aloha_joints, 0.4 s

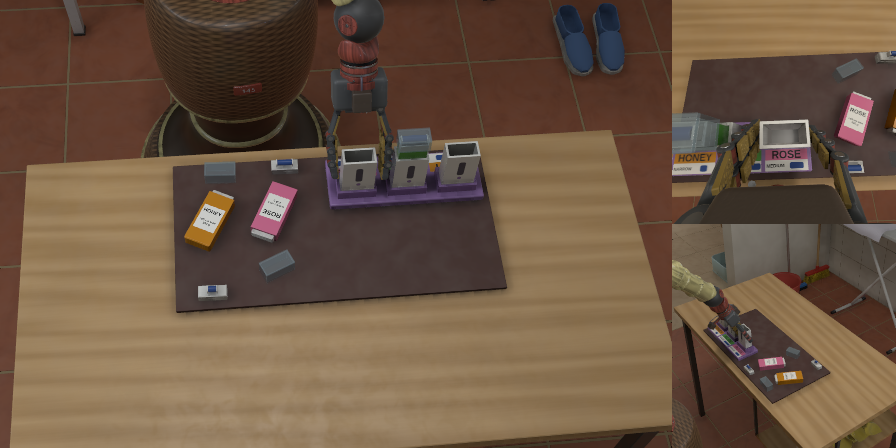R joints -20 -11 50 97 -33 23 55, 582 142 918, 46 -5 -89, -11 -99 0, 73. Torso joints 134. Camera 1551 -171 2442, -49 14 -86, 21 98 4
[-0.352, -0.188, 0.864, 1.690, -0.568, 0.396, 0.953, 0.55, 0.134]

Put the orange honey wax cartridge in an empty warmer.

[-0.358, -0.209, 0.833, 1.716, -0.531, 0.430, 0.916, 0.55, 0.134]
